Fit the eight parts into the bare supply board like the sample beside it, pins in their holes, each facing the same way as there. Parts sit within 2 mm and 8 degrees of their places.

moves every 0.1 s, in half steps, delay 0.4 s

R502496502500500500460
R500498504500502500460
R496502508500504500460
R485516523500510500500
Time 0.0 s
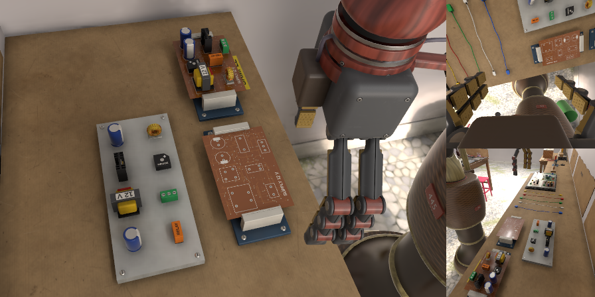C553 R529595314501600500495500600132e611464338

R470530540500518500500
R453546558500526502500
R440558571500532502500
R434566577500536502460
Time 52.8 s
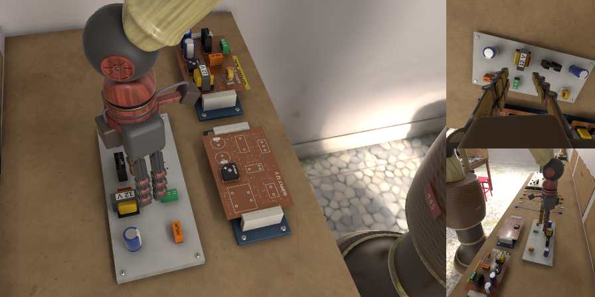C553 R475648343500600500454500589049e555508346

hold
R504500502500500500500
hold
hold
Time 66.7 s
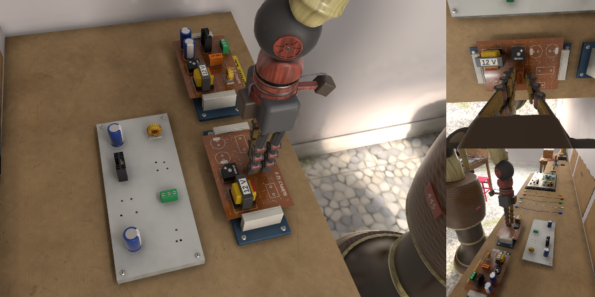C553 R524650360500600500473500596020e577490355

R410496467
R394496460500502500500
R394498458
R408506463
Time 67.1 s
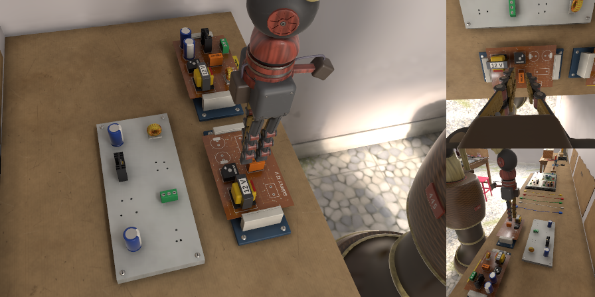C553 R518641358500600501473500596021e580486353

R427520472
R455542484
R476558493
R494552500
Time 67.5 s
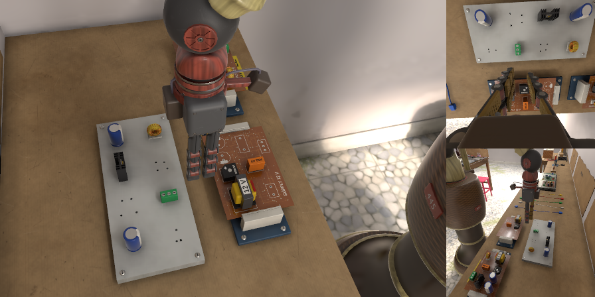C553 R496642349501600501474499597026e569493349

R502532502
R504510502
hold
hold
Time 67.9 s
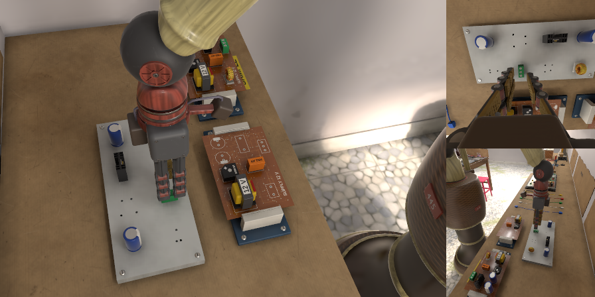C553 R486652345501600501474499597026e560504347

R502506502
R502514504
R502518504
R500516504500500502482
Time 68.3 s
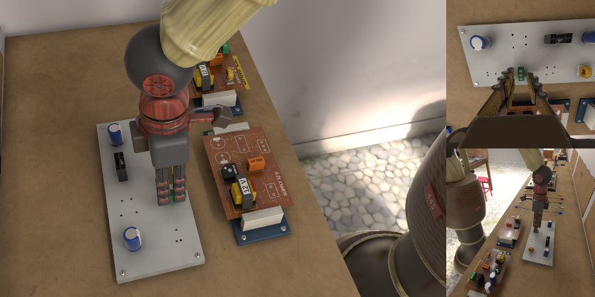C553 R487655345500600501474499597026e558507347

R502512502
R504506500
R502500500
hold
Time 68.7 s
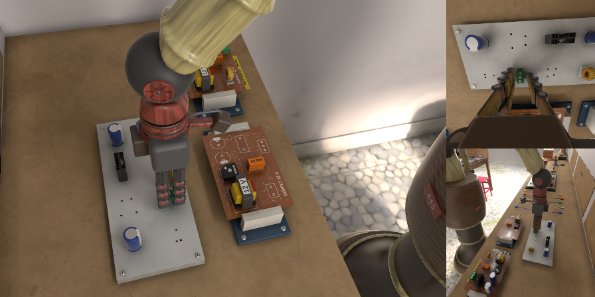C553 R486659346500600501474499597026e557509347

hold
hold
hold
hold
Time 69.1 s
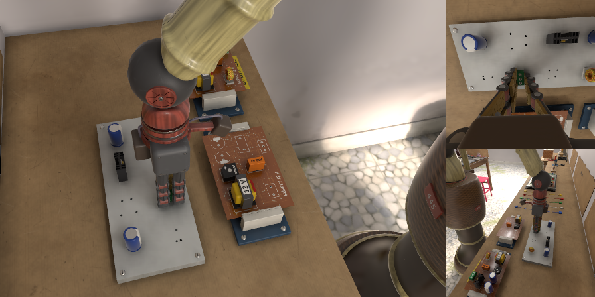C553 R486660346500600501474499597014e556510347

R502486502
R504474502
R508450504500504500500
R516436509500512500500
R531444520498532500500
R550468533498552498500
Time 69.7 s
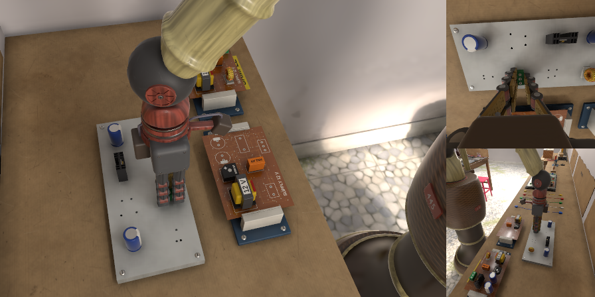C553 R486659346499600501474499597013e557510347

R570488546498572498500
R581494552500586500500
R587498555500592500500
R589498555500592500500
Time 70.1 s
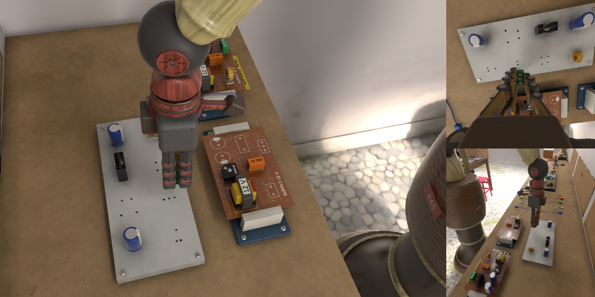C553 R491648349499600500491500600013e563501348

R587498555500592498500
R583498553500590498500
R574500546500578500500
R562500537500564500500
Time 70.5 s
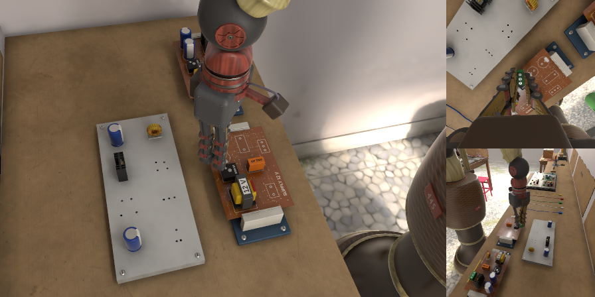C553 R508648360499600500552500585013e571494354

R541508524500540498500
R519514513500520498500
R506516504
R502510500
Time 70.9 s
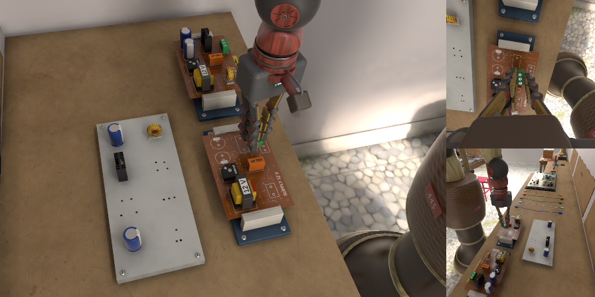C553 R525648370499600500592501539013e579488360

R502502498
hold
hold
hold
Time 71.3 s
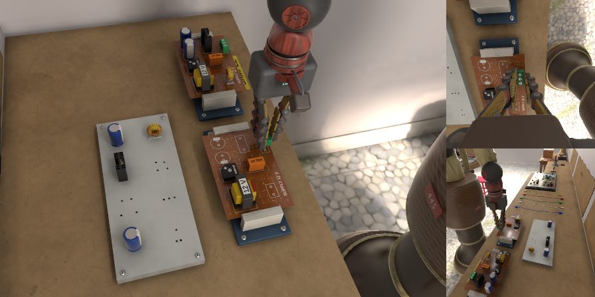C553 R529651373500600500597500526013e580489362

hold
hold
hold
R502498498
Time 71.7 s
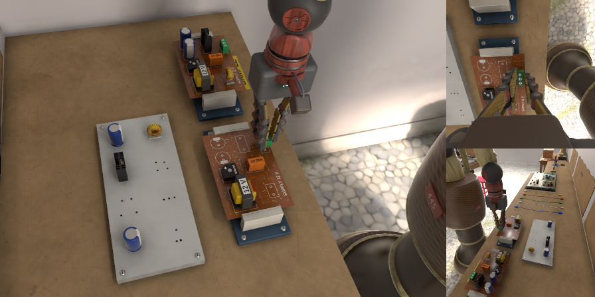C553 R529651373500600500597500526013e579489362

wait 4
R500500498
R500504496
R502506496
R502508498
R502508500
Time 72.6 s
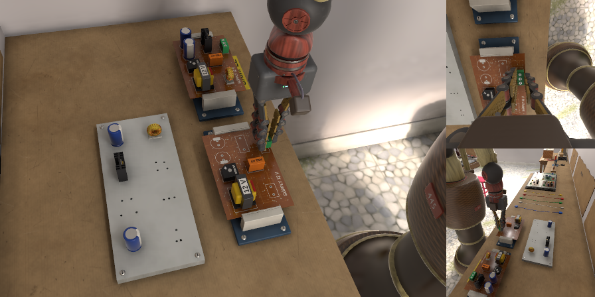C553 R529652373500600500597500526013e579490362

R502508500
hold
hold
hold
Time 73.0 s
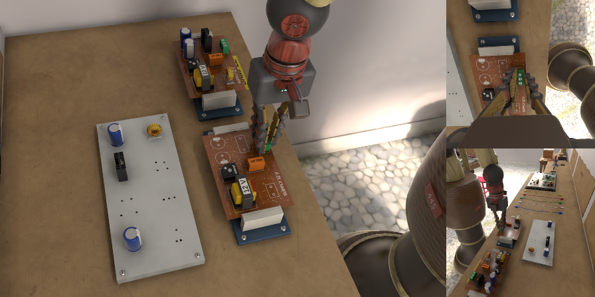C553 R529653372500600500597500526013e578491362

hold
hold
hold
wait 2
R502496500500500500510
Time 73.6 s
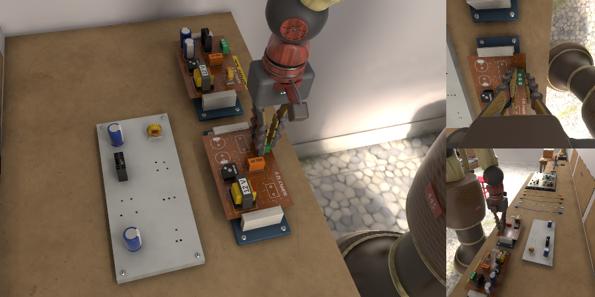C553 R529654372500600500597500526013e577492362

R502496500500502500507
hold
R502498500500500502500
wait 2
R502492500
R502482498
R502474498500500500509
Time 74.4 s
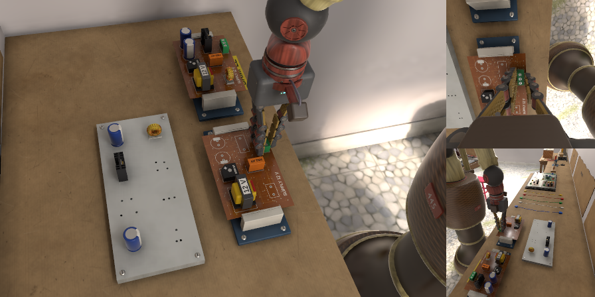C553 R529654372500600500597500526018e578492362

R500470500
R494474500
R480484495
R458494490
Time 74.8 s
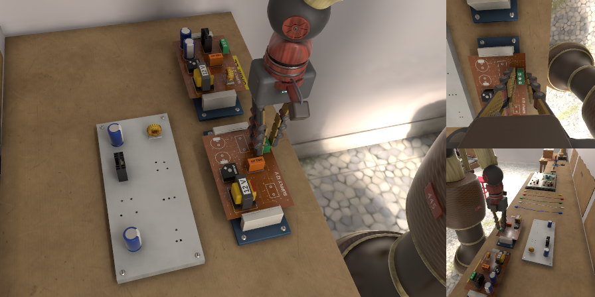C553 R529653372500600500597500526020e579491362

R427496486
R403496481
R389496476
R385496476
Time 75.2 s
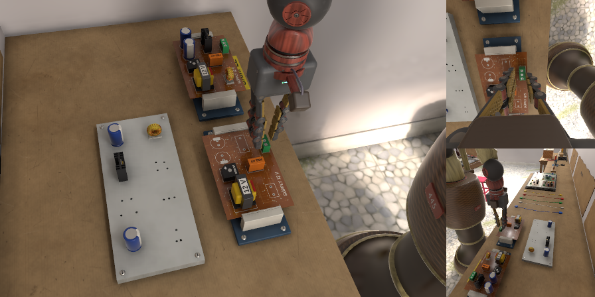C553 R527649372499600500597500526024e580488361

R385494476
R385494478
R385494476
R391496478
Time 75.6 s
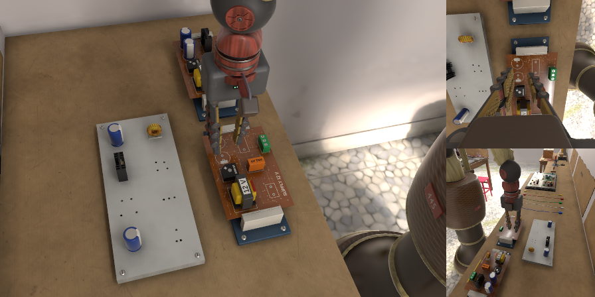C553 R507649368500600500597500526029e571495359

R405496481
R429496484
R458500492
R482504497
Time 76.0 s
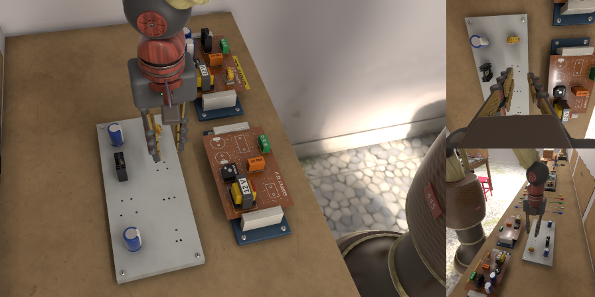C553 R482649362501600500597499526029e558506356

R496506500
R500502502
R502500502
hold
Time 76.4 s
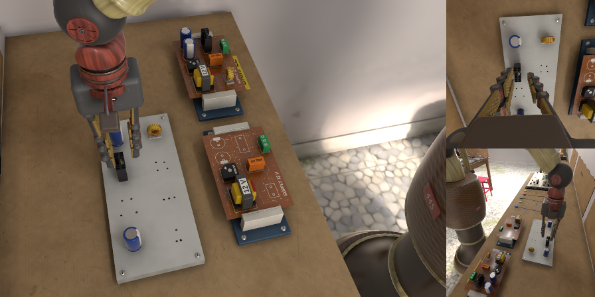C553 R465649359501600500597499526029e551515354

hold
hold
hold
R504496500
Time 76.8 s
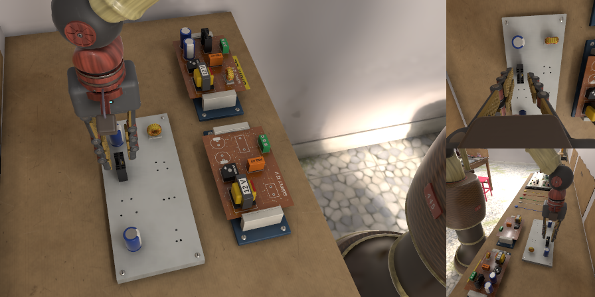C553 R464650359500600500597500526029e550517354

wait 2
R502506500
R502516498
R502524498
R500522500500500500480
R502514500
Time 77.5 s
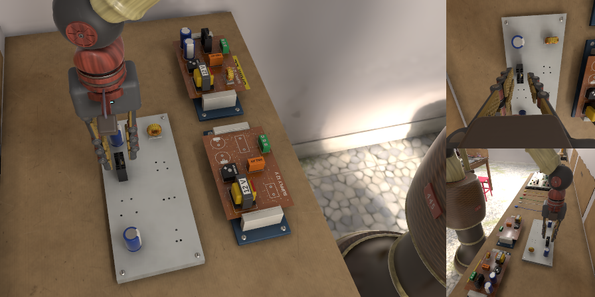C553 R464650359500600500597500526029e550516354

R502506500
R504502500
hold
hold
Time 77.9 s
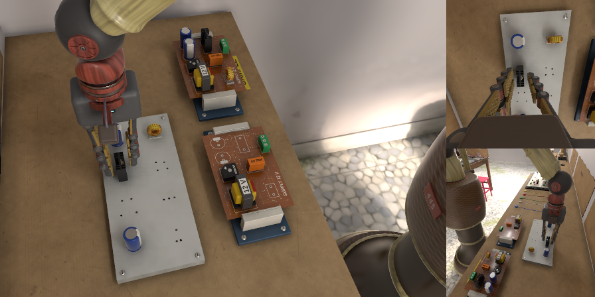C553 R464655358500600500597500526029e548520354

hold
hold
hold
R502486500500500500494
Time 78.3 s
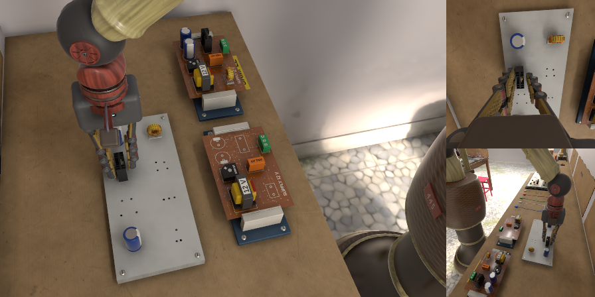C553 R464657358500600500597500526020e548521354

R502472500
R508452502
R520444505
R542454510
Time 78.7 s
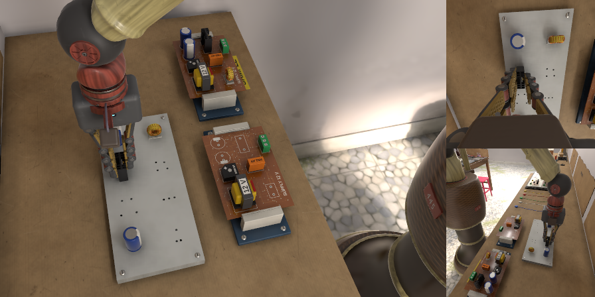C553 R464657358500600500597500526015e548521354

R565478518
R589492525
R605496530
R612498532
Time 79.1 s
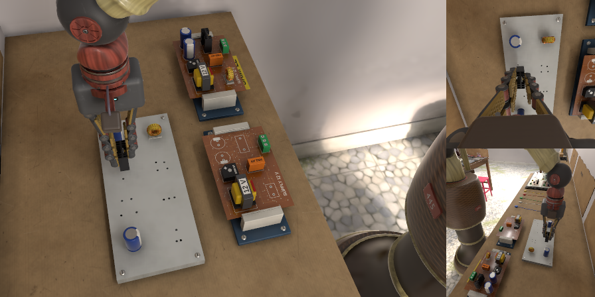C553 R467648359499600500597501526015e551514354

R612498532
R613498530
R609498530
R595500525
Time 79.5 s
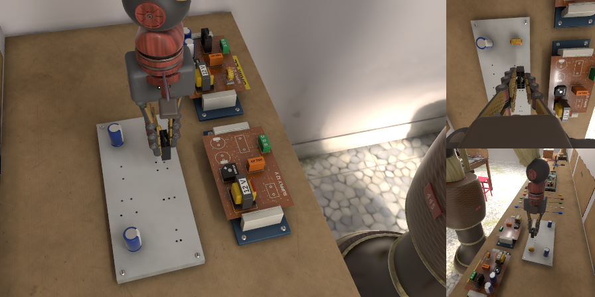C553 R486646364499600500597501526015e561503356

R577500520
R549504513
R524506507
R508506502
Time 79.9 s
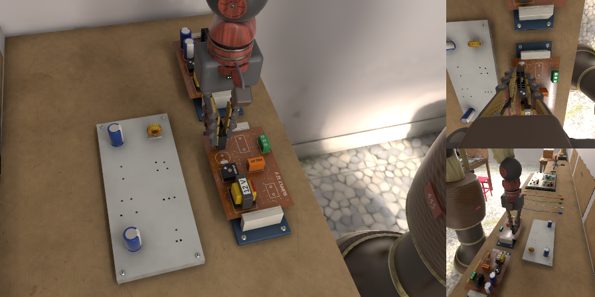C553 R510646371499600500597501526015e573493360

R502504500
hold
hold
hold
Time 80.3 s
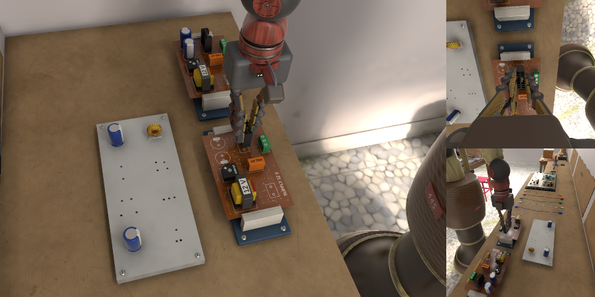C553 R519648373500600500597500526015e577490362

R502498500
R502500500
R502504500
R502506498
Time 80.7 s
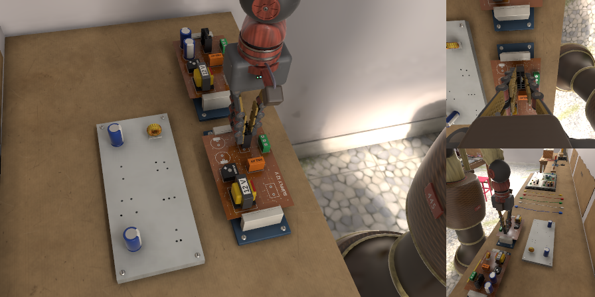C553 R519648373500600500597500526015e577491362

R502506498
R502506500
R502506500
hold
